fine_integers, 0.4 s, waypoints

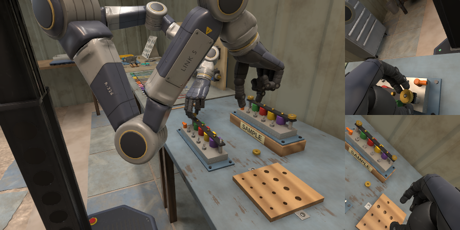R 442 -355 251, 0 0 -100, 99 17 0, 23, tips 15 21 124, 15 73 125, 7 44 74, -10 40 66, -21 39 59. L 442 -29 84, 0 0 -100, 80 61 0, 25, tips 14 -26 124, 24 -66 125, 6 -67 125, -10 -43 56, -22 -41 51. Base. Camera 130 -728 425, 28 87 -41, 94 -32 -5
44196,-35481,25090,-20216,-24004,-18,2252,1537,2101,12410,1523,7345,12533,664,4361,7373,-1008,3990,6586,-2134,3874,5931,44243,-2864,8428,-13930,-28131,13,2517,1443,-2633,12400,2416,-6560,12521,597,-6742,12534,-976,-4330,5577,-2195,-4146,5118,0,0,0

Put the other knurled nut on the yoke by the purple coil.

44149,-35340,25165,-20221,-24006,-21,2244,1521,2114,12410,1523,7340,12530,663,4352,7296,-1013,3981,6583,-2106,3878,5939,44159,-2786,8537,-52,-31374,-5,2778,1458,-2539,12399,2415,-6789,12519,595,-6792,12534,-976,-3930,5977,-2195,-4046,5518,-3,-10,3
